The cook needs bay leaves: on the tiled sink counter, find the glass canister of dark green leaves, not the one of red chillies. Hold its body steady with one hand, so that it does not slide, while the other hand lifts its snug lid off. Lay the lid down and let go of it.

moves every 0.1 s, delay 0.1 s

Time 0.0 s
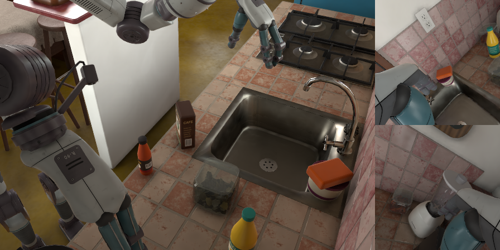C543 R469612308499600500567500426119t521486652i530630654m506630655e343594312 L544621452500600501432499573119t521513652i530370654m506370654e452631522

hold
R502502502501501500500 L499501497
R506505505502502500500 L498502493500499500500
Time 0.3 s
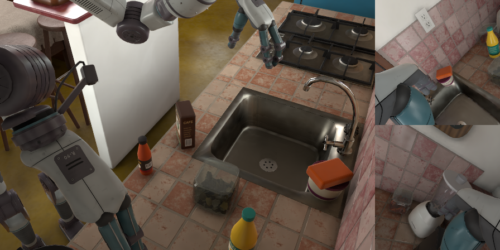C543 R469613308499600500567500426119t521486652i530630654m506630655e343594312 L544621452500600501432499573119t521513652i530370654m506370654e452631522

R513511511505504500500 L495506485500498500500
R521517518508506501500 L492510476500496500500
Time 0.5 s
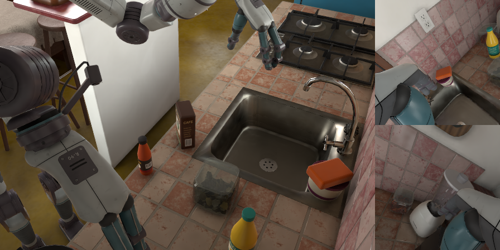C543 R471614309500600502566502425119t521486652i530630654m506630655e344595313 L543622450500600501431499573119t521513652i530370654m506370654e452631521

R529522527511505501500 L488514466500495500500
R535523533514503501500 L486515460500494500500
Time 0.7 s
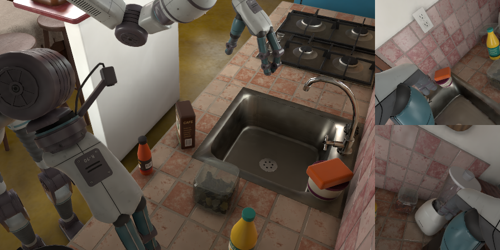C543 R475617313499600509563507422119t521486652i530630654m506630655e348596316 L541624445499600501429499571119t521513652i530370654m506370654e451632519

R536521538515500499500e530509524 L484514457500494500500
R535518540515497497500 L483514455499494500500
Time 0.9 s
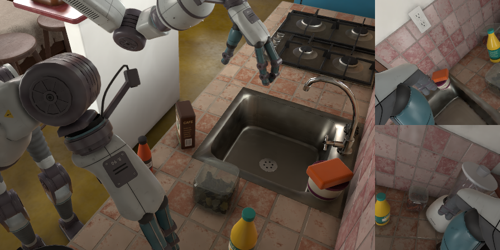C543 R483622321498598519561516423119t521486652i530630654m506630655e355599321 L538627436499600501426499567119t521513652i530370654m506370654e450635515

R532518542515494494500 L483514455499494499500e492514471
R529519542515492491500 L483515455500494499500
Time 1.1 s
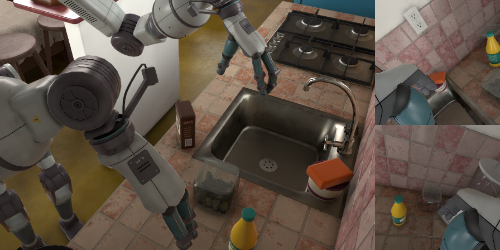C543 R490626330500596529564523426119t521486652i530630654m506630655e361600326 L535630427499600500423499564119t521513652i530370654m506370654e449637510

R525521540514491489500 L483514456500494500500
R521521537513490487500 L484513456500494500500
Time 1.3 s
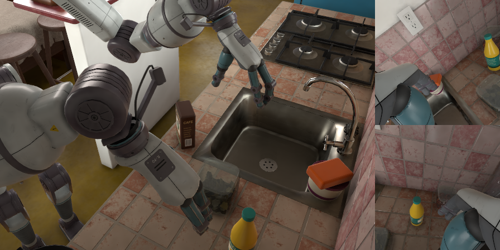C543 R495630339503592539569526433119t521486652i530630654m506630655e364604331 L532633418500600501421500561119t521513652i530370654m506370654e448640504

R517522534512491485500 L483514456500494500500
R513524531511492483500 L483515455500494500500
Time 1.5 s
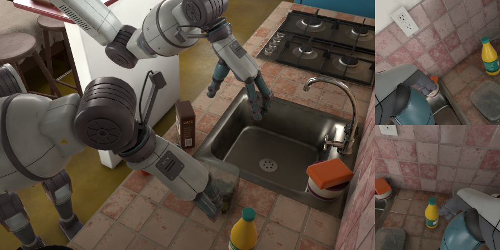C543 R500634346508588547576525440119t521486652i530630654m506630655e364609335 L529635409500600501418499557119t521513652i530370654m506370654e447642498

R510526529510493482500 L483516456499494500500
R507529526509494482500e479535519 L484517457499494499500
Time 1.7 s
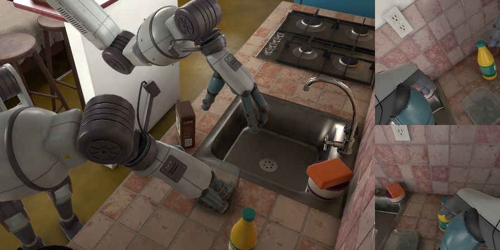C543 R503638353515583554582521446119t521486652i530630654m506630655e362615339 L525638400499600501416499554119t521513652i530370654m506370654e445643492

R506531524508495482500e479533519 L485520460500494499500
R505531520508496483500 L487521464500494499500
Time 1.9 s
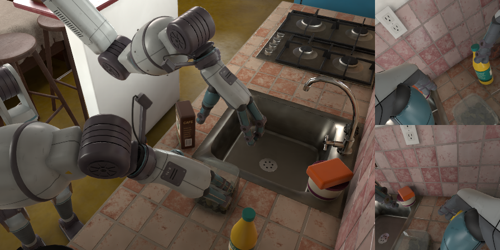C543 R505644359522577560586514451119t521486652i530630654m506630655e358622342 L522642392500600500413500550119t521513652i530370654m506370654e443645486

R504531516507496485500 L490522472500495500500
R503530512506497488500 L493522481500496500500
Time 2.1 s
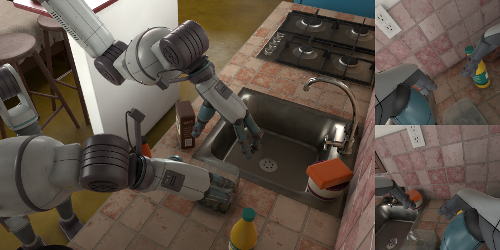C543 R506650363528571565589507454119t521486652i530630654m506630655e355628346 L520646385500600500411500546119t521513652i530370654m506370654e441647480

R503523507504499492500 L497518490
R502516505503499496500 L498514496499499500500
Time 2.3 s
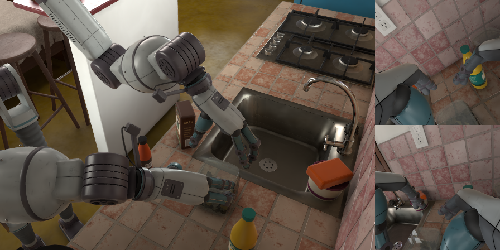C543 R507655365531567568590501457119t521486652i530630654m506630655e353632350 L518651381500600501410499544119t521513652i530370654m506370654e439648477

R501509502502500498500 L500508499499499500500
R500504501501500499500
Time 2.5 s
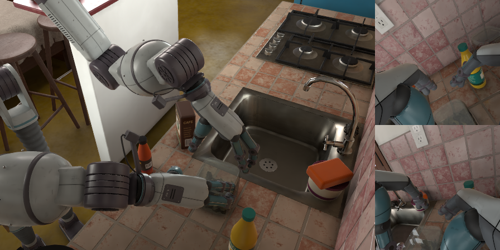C543 R507658366532565569590500457119t521486652i530630654m506630655e352634352 L518653381500600500410500543119t521513652i530370654m506370654e437649477

hold
L500499500
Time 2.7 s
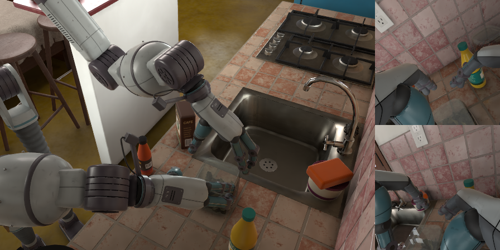C543 R507659366533564569590500457119t521486652i530630654m506630655e352635353 L518654381500600500410500543119t521513652i530370654m506370654e437649477

hold
R501502500 L500501500
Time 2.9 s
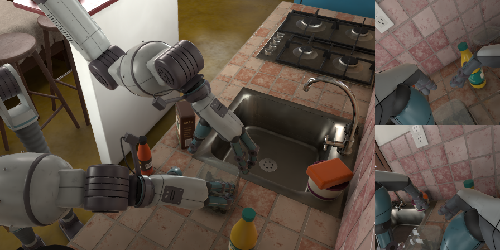C543 R507658366533564569590500457119t521486652i530630654m506630655e352635353 L518653381500600500410500543119t521513652i530370654m506370654e437649477

R504505500 L500504500
R508512501 L500510500
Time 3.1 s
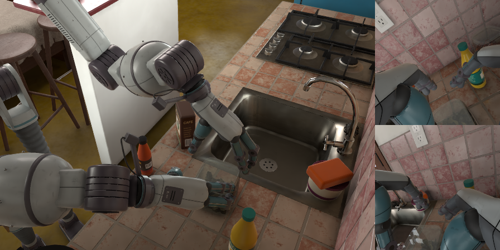C543 R508659366533564569590500457119t521486652i530630654m506630655e352635353 L518654381500600500410500543119t521513652i530370654m506370654e437649477

R512526505 L500519500
R513538508 L500526501
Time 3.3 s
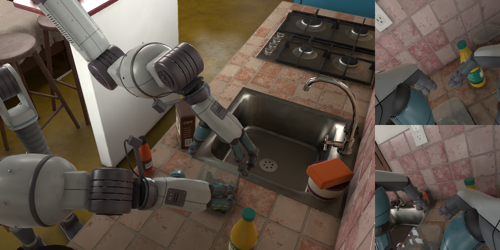C543 R510662366533564569590500457119t521486652i530630654m506630655e354634354 L518656381500600500410500543119t521513652i530370654m506370654e436649477

R511542511 L500528501
R508537511 L500525501
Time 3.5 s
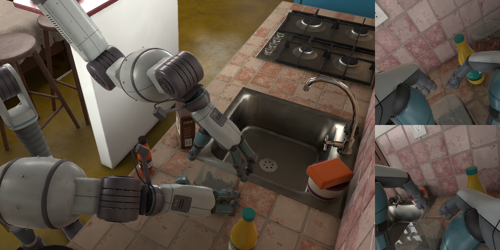C543 R512670368533564570590500457119t521486652i530630654m506630655e357635357 L518662381499600500410499543119t521513652i530370654m506370654e434650478

R506530511e507499507 L500519500
R504525509e505496498 L499516500
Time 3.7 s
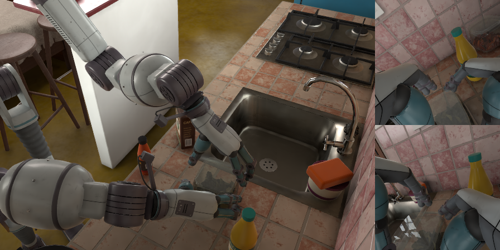C543 R514677371533564570590500457119t521486652i530630654m506630655e359635361 L518666381499600500410500543119t521513652i530370654m506370654e433651479

R502516505e503495494 L500511500
R501510502e502496496 L500508500
